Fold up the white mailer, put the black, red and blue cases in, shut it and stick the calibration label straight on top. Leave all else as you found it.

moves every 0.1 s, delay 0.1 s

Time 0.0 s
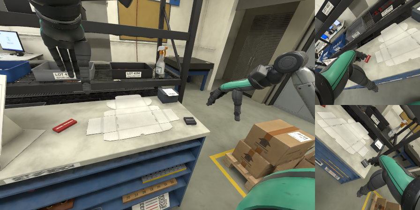C529 R570557350500600500448500585096t515488623i521606624m504606625r487607622l472604602e617566279 L459530328500600501552500415096t515512623i521394624m504394625r487393622l472396602e416508247 E468522

hold
R500497499 L500497499e500502502
R500490499e496499505 L501489499e501505506
R501482499e493495507 L501480498501500500500e503503508
R501475499e493488507 L501474498e505498507
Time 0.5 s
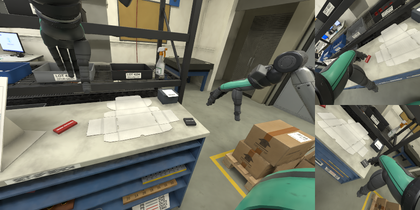C529 R569557351500600501448499585096t515488623i521606624m504606625r487607622l472604602e616567280 L459529329500600501552501415096t515512623i521394624m504394625r487393622l472396602e416511248 E468522

R500471499501500500500e495481506 L501471498e508493506
R500472499e496480506 L500473499e508491505
R500476500500500500500e497481504 L500477500e508490503
R500480500e497482502 L499480501e506490502
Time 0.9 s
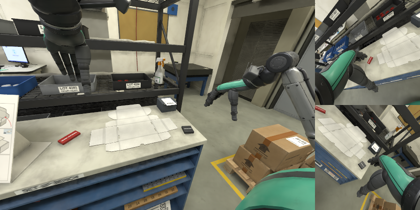C527 R567556355499600502448498585096t515488623i521606624m504606625r487607622l472604602e612571288 L456529332500600502552501415096t515512623i521394624m504394625r487393622l472396602e416518254 E468522

R499480501e497481501 L500480501e507490502
R499479500e497481501 L500479501e507489502
R500479500e496481502 L500480500e507491503
R500482500e495484502 L499483501e507494504
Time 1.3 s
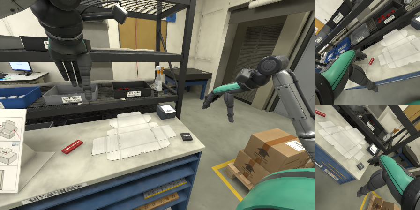C525 R564558359499600501448499585096t515488623i521606624m504606625r487607622l472604602e608574292 L454530336500600501553501415096t515512623i521394624m504394625r487393622l472396602e417525259 E468522

R499488501e494489501 L499488501e507499504
R499495501499500500500e493497502 L499496501499500500500e506505505
hold
hold
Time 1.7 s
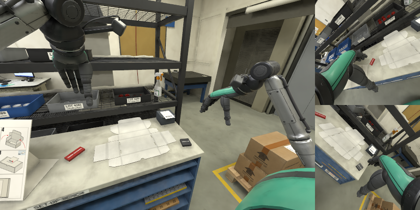C524 R563561361499600500448499585096t515488623i521606624m504606625r487607622l472604602e605577295 L452534338500600501552500415096t515512623i521394624m504394625r487393622l472396602e418532262 E468522

hold
hold
R500499499
L500499500 E510506
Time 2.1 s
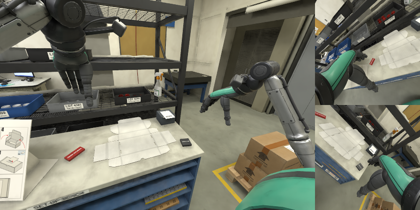C524 R563561361499600500448500585096t515488623i521606624m504606625r487607622l472604602e604577295 L452534338500600500552500415096t515512623i521394624m504394625r487393622l472396602e418532262 E468522

E534521
E564539
E586552
E586552
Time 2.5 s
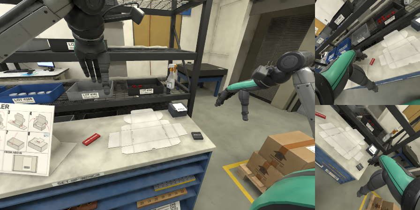C529 R581559351499600500460500592096t515488623i521606624m504606625r487607622l472604602e613575280 L468532344500600501540500408096t515512623i521394624m504394625r487393622l472396602e424530274 E477527

E563538
hold
hold
hold
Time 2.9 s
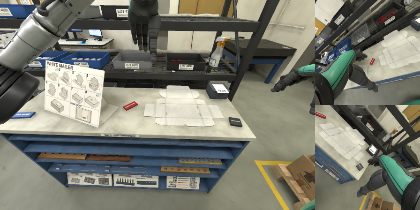C538 R610556328500600500485500599096t515488623i521606624m504606625r487607622l472604602e622572251 L499529350500600501515500401096t515512623i521394624m504394625r487393622l472396602e438527294 E491536

hold
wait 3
Lt500502499i500497498m500499499
Lt500509496i500489495m500493497r500497498l500499499
Lt500517491i500481488m500485491r500489494l499493495
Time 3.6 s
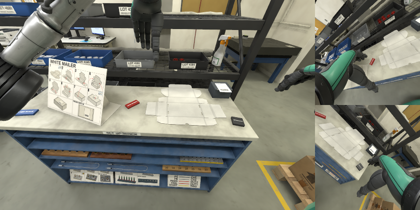C539 R610556327500600500486500599096t515488623i521606624m504606625r487607622l472604602e622572250 L500529350500600501514500401096t515513623i521394624m504394625r487393622l472396602e439527295 E492536

Lt498519487i500480486m500484489r500485491l499489492
Lt499515488i500489490m500484487r500485489l498482484
Lt499508492i500492492m500489491
Lm500494495r500493494l499492492
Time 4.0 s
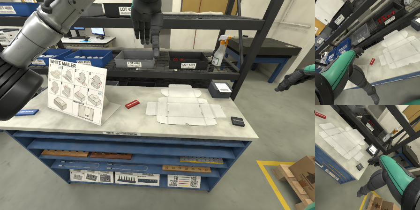C539 R610556327500600500486500599096t515488623i521606624m504606625r487607622l472604602e622572250 L500529350500600501514500401096t514534609i521374610m504373611r487377611l471383592e439527295 E492536

Lr500494495
Lt501501499l499496496
Ll499497496 B503494500
B509483499
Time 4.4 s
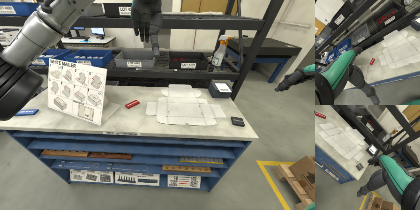C539 R610556327500600500486500599096t515488623i521606624m504606625r487607622l472604602e622572250 L500529350500600501514500401096t514536607i521370607m504370608r487370605l470377587e439527295 E492536

B517468498
B523457497
B527450497
B528449497
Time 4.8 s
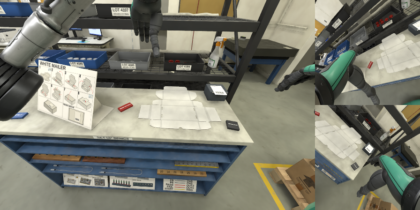C539 R611556327500600501486499599096t515488623i521606624m504606625r487607622l472604602e621572249 L500528350501600501514501401096t515537606i521370607m504370608r487369605l470377586e437527293 E492536

B526453497
B520462497
B513476498
B505489499
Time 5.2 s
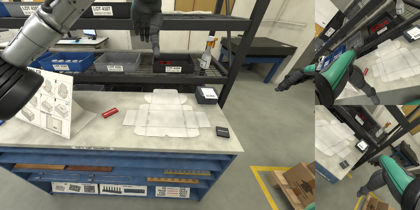C539 R610557327499600500486500599096t515488623i521606624m504606625r487607622l472604602e621572249 L500529350500600500514500401096t515537606i521370607m504370608r487369605l470377586e438527293 E492536

hold
hold
hold
hold
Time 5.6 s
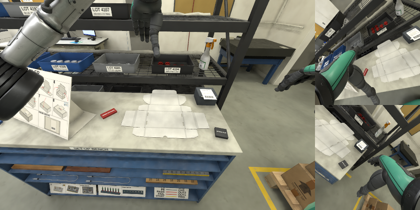C539 R611556327500600501486499599096t515488623i521606624m504606625r487607622l472604602e623572251 L500528350500600501514501401096t515537606i521370607m504370608r487369605l470377585e440527295 E492536

hold
hold
hold
hold
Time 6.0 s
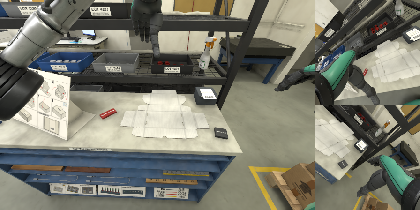C539 R610556327499600500486500599096t515488623i521606624m504606625r487607622l472604602e622572250 L500529350500600500514500401096t515537606i521370607m504370608r487369605l470376585e439527294 E492536

hold
hold
L500502502
L498508507500501499500
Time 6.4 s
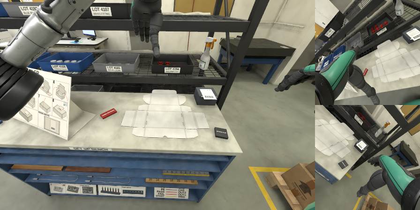C539 R610556327500600500486500599096t515488623i521606624m504606625r487607622l472604602e622572250 L500529350500600501514500401096t515537606i521370607m504370608r487369605l470376585e439527295 E492536

L494518515499502499500e498517502
L489531525499504498500e494528502
L484544533499505498500e494537502
L479558538499506499500e490545499
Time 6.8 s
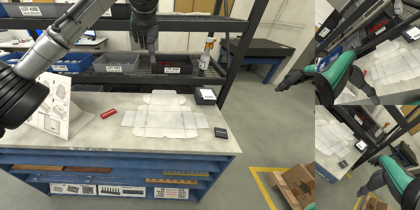C539 R610556327500600500486499599096t515488623i521606624m504606625r487607622l472604602e622572250 L497538358502600499510499401096t515537606i521370607m504370608r487369605l470376585e438533295 E492536

L474570539500506500500e490551496
L469581537500506502500e489556491
L465587531500505503500e490557486
L463591522500505505500e491556482
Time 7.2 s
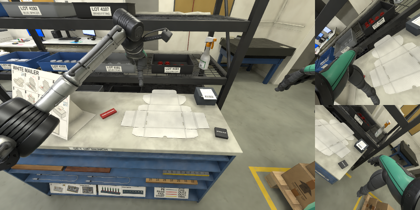C539 R610556327500600500486500599096t515488623i521606624m504606625r487607622l472604602e622572250 L488562371501600498503498400096t515537606i521370607m504370608r487369605l470376585e434552294 E492536

L463589514500506507500e491551479
L465584506500506508500e493545478
L470572501500505508500e494537479
L476556497500504506500e496528482
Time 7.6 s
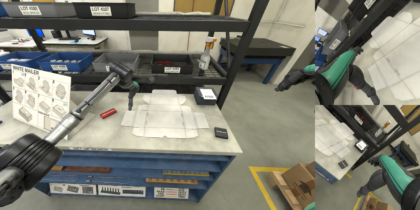C539 R610556327500600500486500599096t515488623i521606624m504606625r487607622l472604602e622572250 L472601378491600497494496400096t515537606i521370607m504370608r487369605l470376585e431572286 E492536

L484538496500503504500e497518487
L491519498e498509493
hold
L500500500500500501500
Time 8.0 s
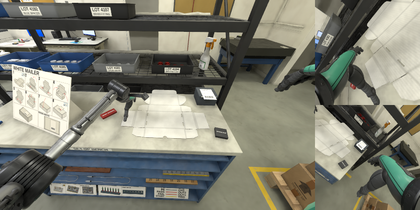C539 R610556327500600500486500599096t515488623i521606624m504606625r487607622l472604602e622572250 L466615377486599497491496401096t515537606i521370607m504370608r487369605l470376585e430580281 E492536

hold
hold
R493507507e504495494
R486516515500501499500e505493492
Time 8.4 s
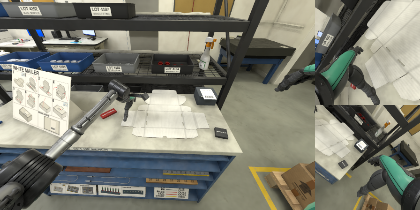C539 R610556327499600500486499599096t515488623i521606624m504606625r487607622l472604602e622572250 L466615377485599497491495401096t515537606i521370607m504370608r487369605l470376585e430580281 E492536

R478525522499502499500
R474529527
R471533531500502499500
R470533532500502499500e502492510
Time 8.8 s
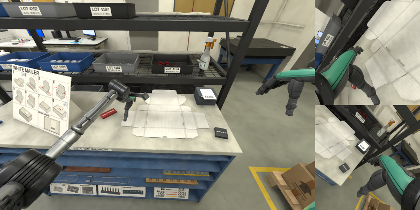C539 R601566336500600499488501599096t515488623i521606624m504606625r487607622l472604602e624569249 L466614377485599497491496401096t515537606i521370607m504370608r487369605l470376585e430580281 E492536

R470533531500502499500e502487514
R470533531500502499500e503482517
R470533532500503499500e501481521
R471534532500503499500e493496528
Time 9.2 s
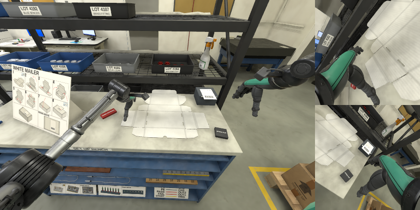C539 R590580349503600497491503600096t515488623i521606624m504606625r487607622l472604602e625563254 L466614377485599497491496401096t515537606i521370607m504370608r487369605l470376585e430580281 E492536

R471533532501503500500
R469535532500502500500
R469534532500502499500
R468533532
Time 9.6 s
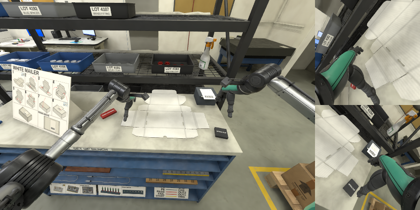C539 R578593362503600495495505600096t515488623i521606624m504606625r487607622l472604602e619567266 L466614377485599497491495401096t515537606i521370607m504370608r487369605l470376585e430580281 E492536

R469533531501502499500
R470532530500502499500
R475527526500502498500
R480521520
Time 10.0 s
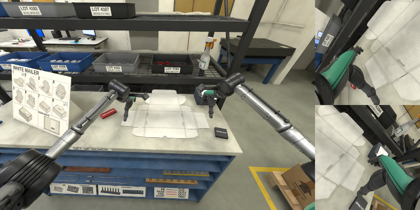C539 R566606374504600494497506600096t515488623i521606624m504606625r487607622l472604602e607576278 L466614377485599497491496401096t515537606i521370607m504370608r487369605l470376585e430580281 E492536

R489512511
R495504504
hold
hold
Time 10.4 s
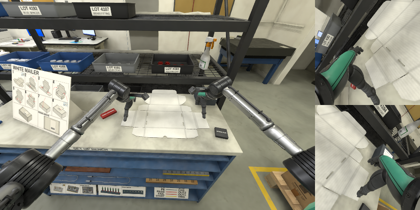C539 R562611378505600495498505600096t515488623i521606624m504606625r487607622l472604602e600579283 L466614377485599497491495401096t515537606i521370607m504370608r487369605l470376585e430580281 E492536

hold
R500511501 L500512501
R500522502 L500523502
R499529503 L500530502
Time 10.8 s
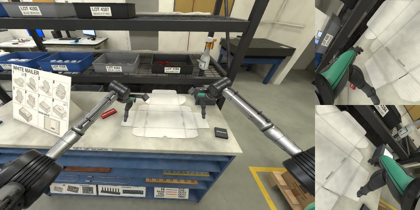C539 R562613379505600495498505600096t515488623i521606624m504606625r487607622l472604602e600579283 L466617377485599497491495401096t515537606i521370607m504370608r487369605l470376585e430580281 E492536

R499526503 L500527502
R498520502 L500521501
R500514501 L501515501
R500511500 L500511500
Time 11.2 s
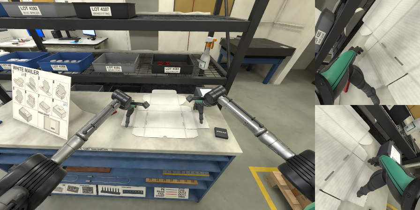C539 R562622380505600495498505600096t515488623i521606624m504606625r487607622l472604602e598582282 L466627378485599497491495401096t515537606i521370607m504370608r487369605l470376585e432583279 E492536

R500510499 L500510500
R499507499
L500502501
R500506500499500500500
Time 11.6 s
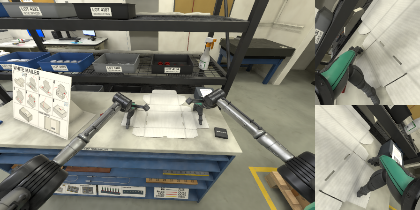C539 R562625380505600497498504600096t515488623i521606624m503607625r487607622l472604602e598583282 L466630378485599497491496401096t515537606i521370607m504369608r487369605l470376585e433584280 E492536

hold
Rm501500501
R499504496 L501501497
R496502490 L502499490
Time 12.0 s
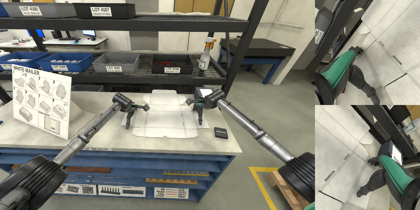C539 R562625381505600498498502600096t515488623i521606624m503606625r487607622l472604602e598583281 L466630378485599497491496401096t515537606i521370607m504369608r487369605l470376585e433584279 E492536

R492501481496500500500 L500498480498500500500
R488500472495500500500m502497502 L495497472497500500500
R488499465495500500500m502495502 L490497466496499500500
R488499461494500500500 L489497463495499500500
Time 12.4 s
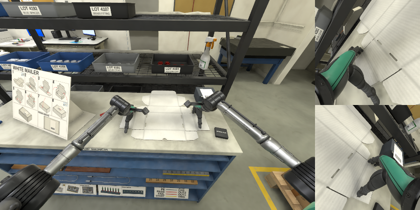C539 R559624374505600496499504600096t515488623i521606624m504610625r487607622l472604602e600584277 L465630371485599496491494401096t515537606i521370606m504369608r487369605l470376585e428587275 E492536

R491500460493500500500m501494501 L491497461495500500500
R492500460493500500500e514496486 L493497461495500500500i500501501e478505481
R494501459493500500500m500495500 L494497461494500500500
R495501459493500500500 L495497461494500501500
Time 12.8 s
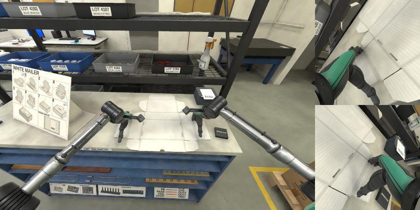C539 R555623357506599490499511599096t515488623i521606624m505607626r487607622l472604602e605584272 L461628354485598490492488401096t515537606i521369606m504370608r487369605l470376585e419591266 E492536

R496501460493500500500 L496498462495500501500
R497501463494500500500 L497498465495500500500i500502501
R498501469495500500500i500499501 L498498471495500500500
R499501477495500500500m499497501 L499499479
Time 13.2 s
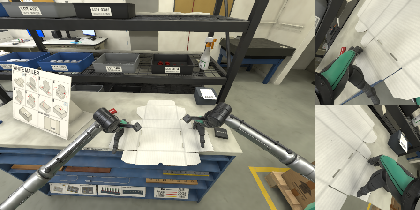C539 R553623342505599484499516599096t515488623i521606624m505605625r487607622l472604602e611582266 L460627339485598484492483402096t515537606i521370606m504370608r487369605l470376585e413593259 E492536

R501495488 L499493489i501502501
R505483499496500501500m499498501 L498482499
R508474509496503504500m500501500 L506475504502502498500i500501501
R509474516494507509500m500503499 L520475502508505495500i500499500
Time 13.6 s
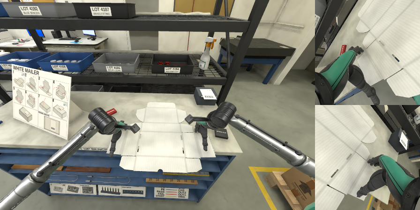C539 R554620338505598481499519598096t515488623i521604625m504603626r487607622l472604602e613580264 L459624335484597482492481402096t515537606i522372607m504370608r487369605l470376585e411593257 E492536

R509481517492510513500i500502499 L532481497514507494500
R509487516491512514500 L537487493516508493500
R508491514491512514500 L539491491516508492500
R507492514491512515500 L539493491516508492500
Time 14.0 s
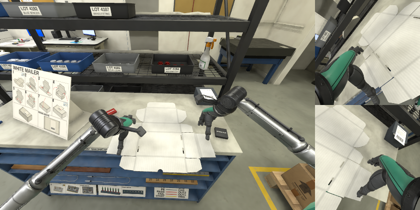C539 R557612344484594470508531595096t515488623i521602625m504606625r487607622l472604602e612579267 L472616334492600502481500402096t515537606i521371607m504370608r487369605l470376585e411594255 E492536

R507493514491512515500 L539493492516508492500
R508493514491512515500 L538494492516508492500
R508493514491512514500 L539494492516507492500e505509487
R507493513491512514500 L539495492517507492500
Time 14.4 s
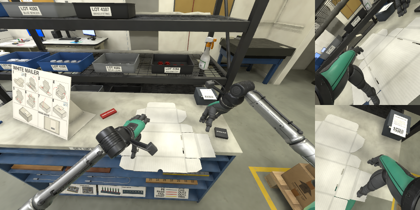C539 R559609349463586464514544589096t515488623i521602625m504606625r487607622l472604602e609581270 L486613332503598522472521406096t515537606i521371607m504370608r487369605l470376585e414598250 E492536

R507493513492512514500 L542498493515507492500
R507494513492512514500 L546506494512506494500
R507494514491512514500 L546511495508504496500
R507493514491512515500 L539513497
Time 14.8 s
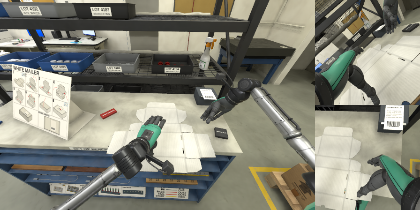C539 R561606354441571462518557580096t515488623i521602625m504606625r487607622l472604602e606582273 L504613330515591540467542416096t515537606i521371607m504370608r487369605l470376585e419603246 E492536

R506494513491512515500 L526511499
R505495512491512514500 L511506500
R503498512491512514500
R502500512491512514500
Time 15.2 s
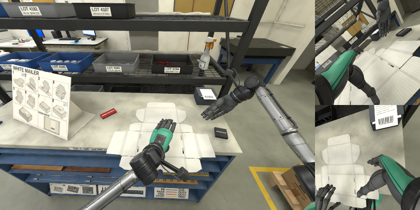C539 R563602360420550466516572567096t515488623i521602625m504606625r487607622l472604602e603582277 L515617329517589543466546418096t515537606i521371607m504370608r487369605l470376585e428606245 E492536

R501503512491512514500 L500500500
R500504512492513514500
R499505512492513515500
R499506512491512515500
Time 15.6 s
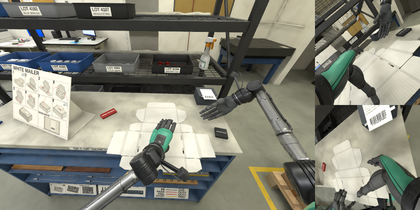C539 R563602366407528476511582555096t515488623i521602625m504606625r487607622l472604602e599584279 L515617329517589543466546418096t515537606i521371607m504370608r487369605l470376585e428606245 E492536

R499505512491512514500
R499505512491512514500
R498505512491512514500
R498505512491512515500
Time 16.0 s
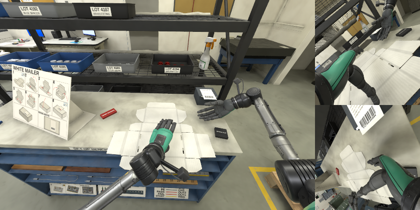C539 R562603371401509488502589545096t515488623i521602625m504606625r487607622l472604602e595586281 L515617329517589543466546418096t515537606i521371607m504370608r487369605l470376585e428606245 E492536

R498504511491512514500
R498505511491512514500
R498504511491513514500
R497505511491513515500
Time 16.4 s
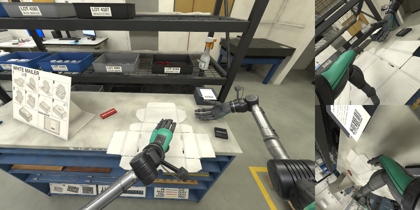C539 R562605377401485506488594533096t515488623i521602625m504606625r487607622l472604602e591588282 L515617330517589543466546418096t515537606i521371607m504370608r487369605l470376585e428606245 E492536

R497504511492512514500
R497504510492511513500
R499502507494508510500
R499502504
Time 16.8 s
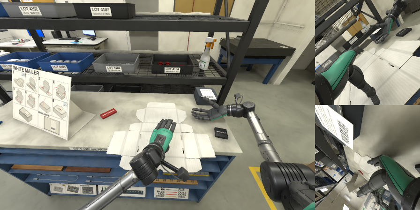C539 R561605381407470522476594526096t515488623i521602625m504606625r487607622l472604602e588590281 L515617330517589543466546418096t515537606i521371607m504370608r487369605l470376585e428606245 E492536

hold
hold
hold
R497502501 L498505501
R495504503 L497511503
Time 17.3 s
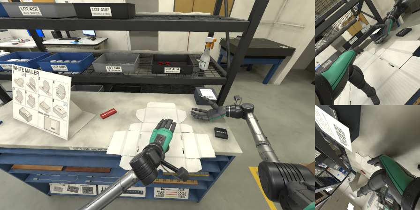C539 R561606383409467526473593524096t515488623i521602625m504606625r487607622l472604602e587591281 L515617330517589543466546418096t515537606i521371607m504370608r487369605l470376585e428606245 E492536

R495503503 L497515503
L498515502
L499515500
L500514500e498500499
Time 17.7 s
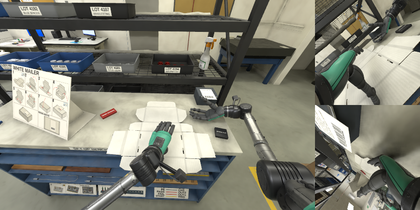C539 R559607383409467526473593524096t515488623i521602625m504606625r487607622l472604602e586591282 L514623330517589542466546418096t515537606i521371607m504370608r487369605l470376585e428607244 E492536

L500509500t499499500e498500500
hold
Lt500499500
hold
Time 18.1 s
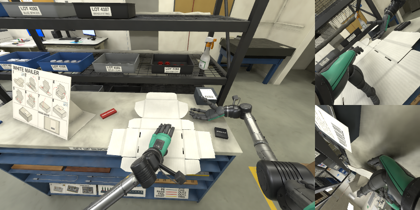C539 R559607383409467526473593524096t515488623i521602625m504606625r487607622l472604602e586591282 L514626330517589542466546418096t515536606i521371607m504370608r487369605l470376585e427607243 E492536

hold
L500500500
R498500500 Lt500500501
R491500501
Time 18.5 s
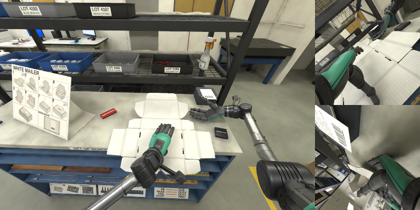C539 R559607383409467526473593524096t515488623i521602625m504606625r487607622l472604602e586591282 L514626330517589542466546418096t515536606i521371607m504370608r487369605l470376585e427607243 E492536

R481500501
R471500501
R465500500
R463499501
